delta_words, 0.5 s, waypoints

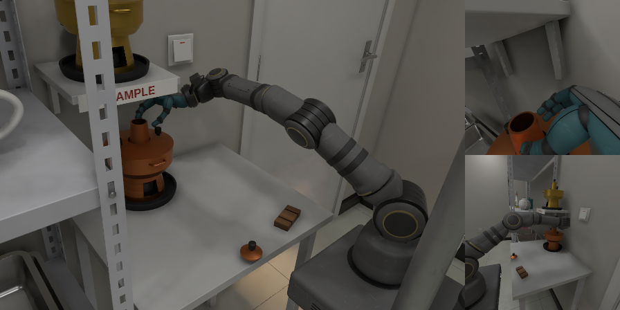R -192 414 891, -47 52 -72, -84 -2 54, 42, tips 13 11 105, 17 66 105, 3 66 106. Base. Camera 1427, 4 49 87, 100 -7 0

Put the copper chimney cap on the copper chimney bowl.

R right 105 down 1 near 20 tipnear 1 ccw 11 close 15t501511499i500492500m500496500 B500500500
